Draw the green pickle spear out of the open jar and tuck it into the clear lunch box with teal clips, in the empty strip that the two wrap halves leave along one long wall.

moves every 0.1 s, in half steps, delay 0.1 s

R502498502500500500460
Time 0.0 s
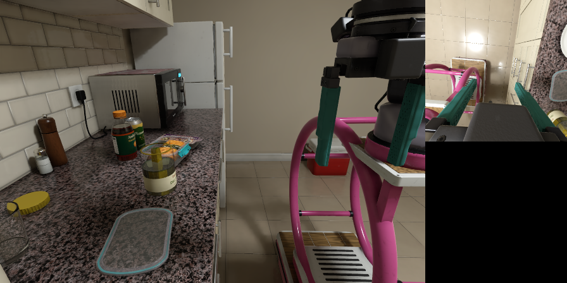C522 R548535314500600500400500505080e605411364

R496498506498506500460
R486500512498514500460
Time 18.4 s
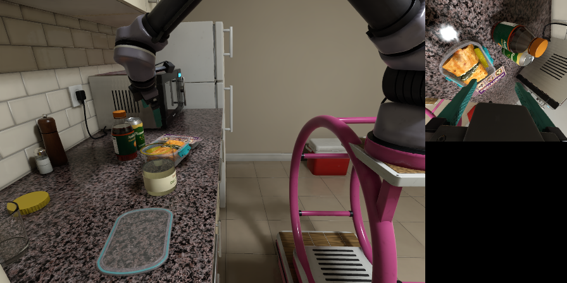C522 R451546428489577563445443560080e539451359

done
